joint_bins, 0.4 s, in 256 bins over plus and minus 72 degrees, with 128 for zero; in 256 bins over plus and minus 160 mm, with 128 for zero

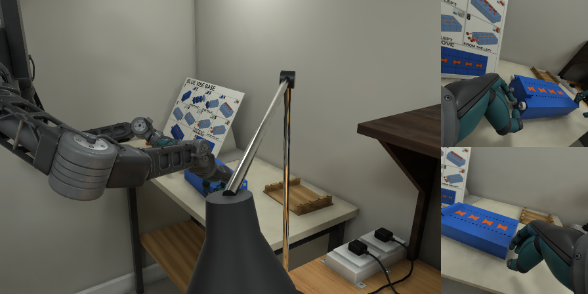R joints 63 51 -84 96 60 -35 51, 591 -153 56, -6 37 -93, 99 17 0, 20, tips 14 29 125, 24 64 125, 6 64 125, -10 40 66. L joints 4 15 -9 99 51 -49 32, 562 117 44, 9 -83 -55, -98 -16 7, 11, tips 17 -28 107, 18 -65 108, 7 -44 74, -10 -40 66. Torso joints 427. Base. Camera 271 -1178 595, 29 89 -34, 95 -31 0

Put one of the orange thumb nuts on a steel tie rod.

128 128 128 128 128 128 128 54 128 128 128 128 128 128 128 128 128 128 128 128 128 128 128 130 127 126 130 28 128 128 128 128 128 128 128 128 128 128 128 128 128 128 128 128
